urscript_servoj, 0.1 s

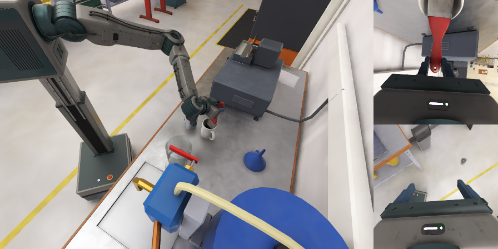R joints 17 113 133 -77 61 26, 437 -380 1399, 49 11 -87, 29 -96 4, 110. L joints -14 73 94 18 -102 113, 357 799 1117, -27 82 -51, -95 -32 0, 30. Torso joints 927. Camera 853 444 1719, -57 22 -79, 29 96 6
servoj([0.2941, 1.9762, 2.3251, -1.3363, 1.0607, 0.4512]) # right
rq_move(0) # right
servoj([-0.2378, 1.2799, 1.6389, 0.3133, -1.7828, 1.9684]) # left
rq_move(185) # left
set_torso([0.927])

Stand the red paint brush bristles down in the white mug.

servoj([0.2933, 1.9776, 2.3249, -1.3356, 1.0595, 0.4509]) # right
servoj([-0.2142, 1.2928, 1.5937, 0.3976, -1.7757, 1.9698]) # left
rq_move(255) # left
